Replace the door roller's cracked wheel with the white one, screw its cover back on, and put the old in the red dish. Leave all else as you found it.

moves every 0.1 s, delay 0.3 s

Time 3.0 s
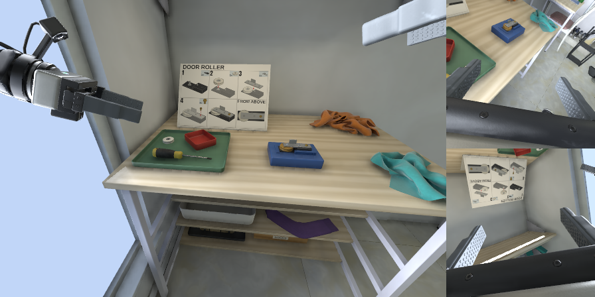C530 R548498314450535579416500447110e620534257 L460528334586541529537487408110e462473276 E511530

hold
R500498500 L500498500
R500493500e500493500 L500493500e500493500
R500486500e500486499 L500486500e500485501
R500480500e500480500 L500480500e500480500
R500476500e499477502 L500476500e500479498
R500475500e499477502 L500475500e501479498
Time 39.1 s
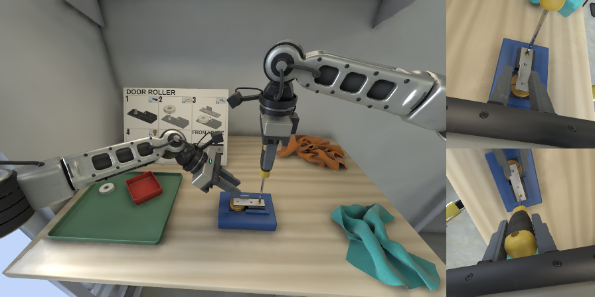C534 R524568335500600500507500600033e589527307 L509595339577564496494500400024e418551290 E491534

R501505500499445500500
R501505501499444499500
R501505500500444499500
R501505500500444499500
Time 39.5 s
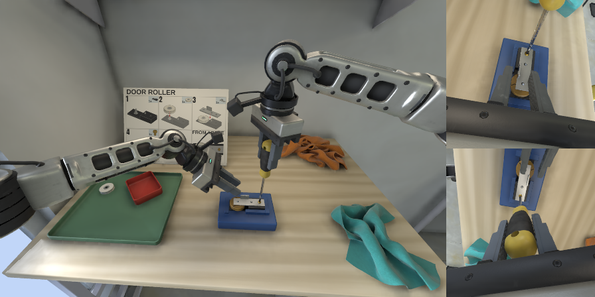C534 R525568335499600500454499589033e589528306 L509595339577564496494500400024e418551290 E491534

R501505501500444499500e500501500
R501505501500443499500
R501505501500443499500
R501505502500444499500
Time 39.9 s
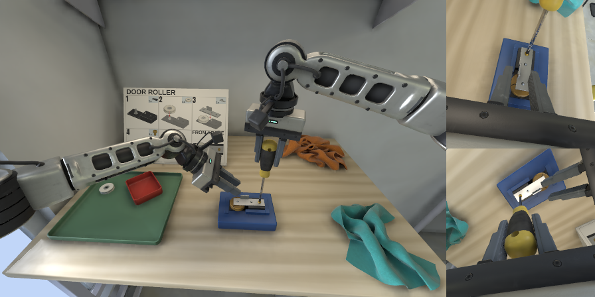C534 R524568335499600500401499516033e589529307 L509595339577564496494500400024e418551290 E491534

R500505502500444499500
R500505501500444499500
R500505501501444500500
R500505501501444500500
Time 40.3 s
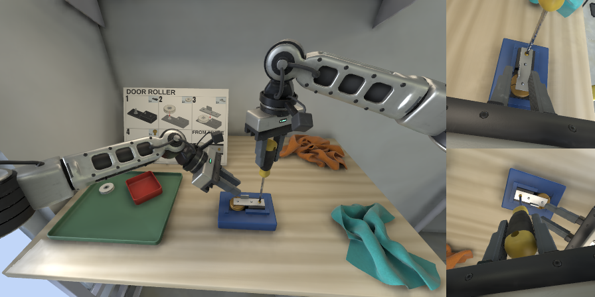C534 R524568336500600499416499445033e589530307 L509595339577564496494500400024e418551290 E491534

R500505501500444500500
R500505502500443500500e500501500
R500505501500443500500e500500500
R500505501501444500500e502500499
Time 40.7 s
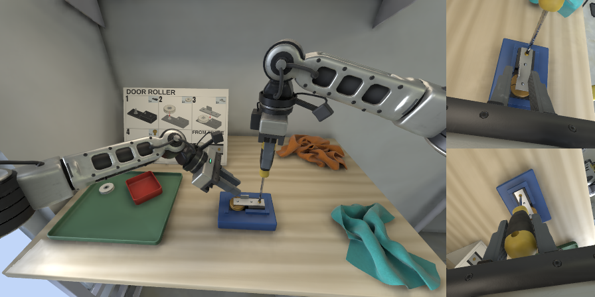C534 R524568336500600500484500401033e588531307 L509595339577564496494500400024e418551290 E491534

R499505500501444500500e503494498
R500505501500444500500e503495498
R500505501500444500500
R500505501500448500500
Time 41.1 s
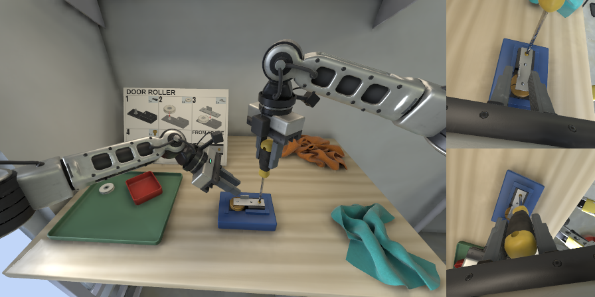C534 R524568335501600500571499429033e588529307 L509595339577564496494500400024e418551290 E491534

R499505500500467500500
R499505500500487501500
R500505501500497501500
hold
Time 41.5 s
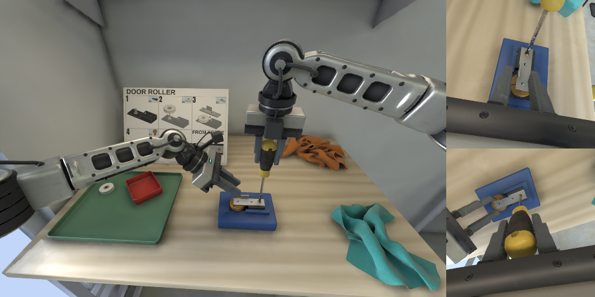C534 R524568335501600500600499490033e588529307 L509595339577564496494500400024e418551290 E491534

hold
R499500500
R499496500500504500500
R499495500500523500500
R500496500500544500500
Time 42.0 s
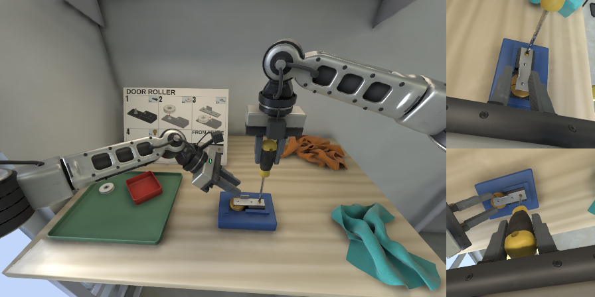C534 R524568335501600500600499493033e588529307 L509595339577564496494500400024e418551290 E491534

R501499500500553500500
R501500501501555500500
R500500500501555500500e501495499
R500500500500555501500
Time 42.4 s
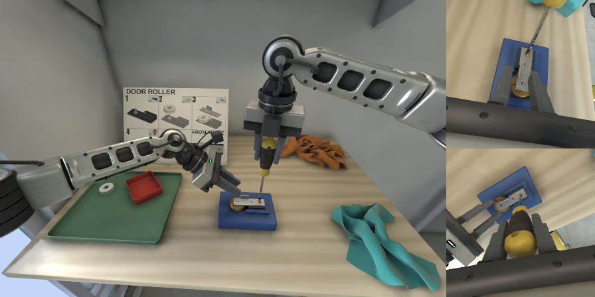C534 R524566335501600499587499451033e588528307 L509595339577564496494500400024e418551290 E491534

R500500500500555501500
R501500500500556500500
R500499500500556500500
R500499500500555500500e500493499
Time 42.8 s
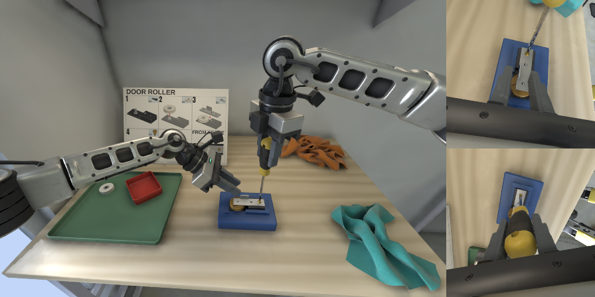C534 R524567335500600500522500403033e589527307 L509595339577564496494500400024e418551290 E491534

R500500500500555500500
R500500500500556500500
R500500499500556500500
R501500499500555500500
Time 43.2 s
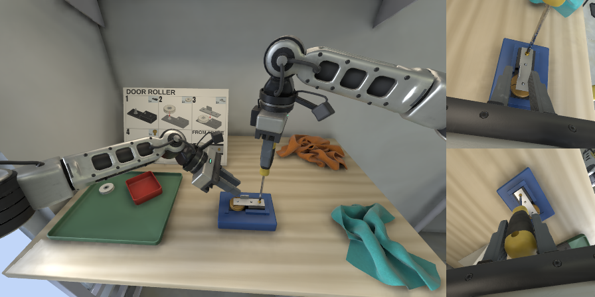C534 R524566335500600499451500413033e589526306 L509595339577564496494500400024e418551290 E491534

R500500500500555500500
R500500500500556500500
R500500500500556500500
R500499500500555500500e501493498
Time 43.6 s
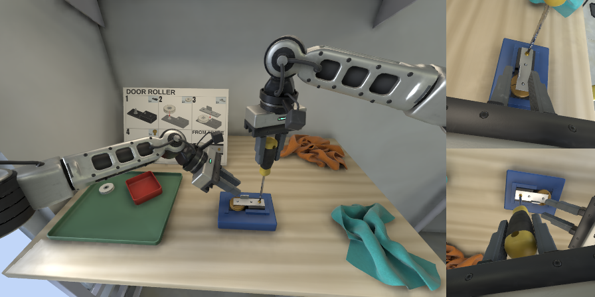C534 R525566335500600500401500488033e589524306 L509595339577564496494500400024e418551290 E491534

R500499500500555500500
R500500499500556500500
R500500499500556500500
R500501500500553500500
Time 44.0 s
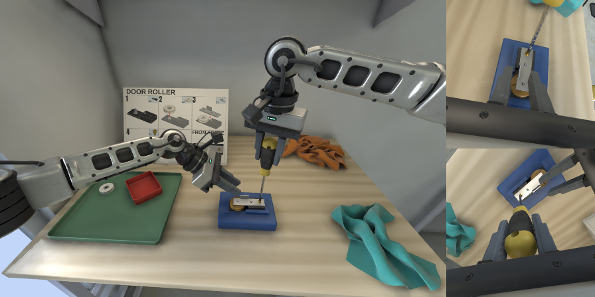C534 R524566335500600500425500566033e589522305 L509595339577564496494500400024e418551290 E491534

R499504500500540500500
R500508500500524500500
R500506500500504500500
R500504500500486500500
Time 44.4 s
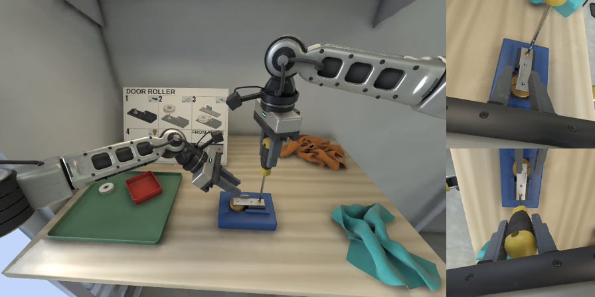C534 R524567335500600500494500600033e590521305 L509594339577564496494500400024e418551290 E491534

R500504500499466500500
R500504500499451500500e501502500
R500504500500445500500
R501504500500444500500
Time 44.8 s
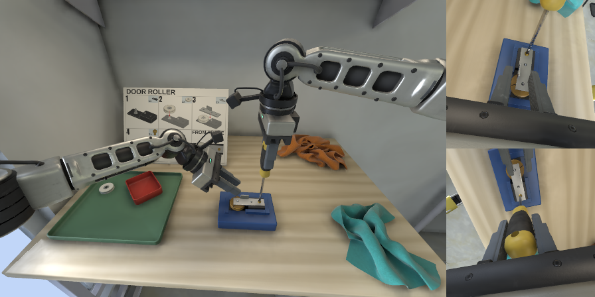C534 R524568335500600501498499600033e590522305 L509594339577564496494500400024e418551290 E491534

R501504500500443500500
R501504500500443500500
R500504500500443500500
R500504501499443499500
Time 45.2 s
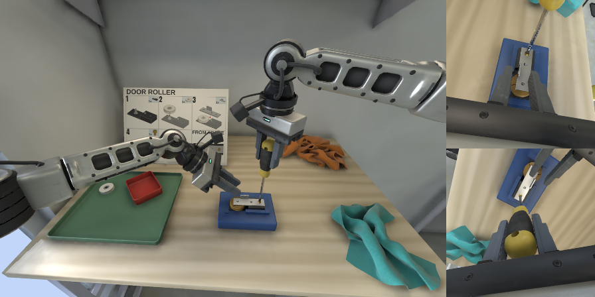C534 R524568335500600500422499563033e590523306 L509595339577564496494500400024e418551290 E491534

R500504501499443499500
R501504500500443500500e500501500
R501504500500443500500
R500504500500443500500
